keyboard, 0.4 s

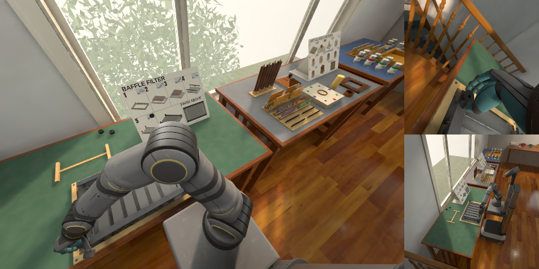R -390 600 47, 0 100 0, -95 0 -32, 21, tips 13 22 104, 20 55 105, 5 56 105. Base. Camera 651, 0 76 65, 100 0 0

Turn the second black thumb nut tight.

> f1 e9 x18 thumb 3 24 -13 index -2 -14 -5 middle -1 -14 -6
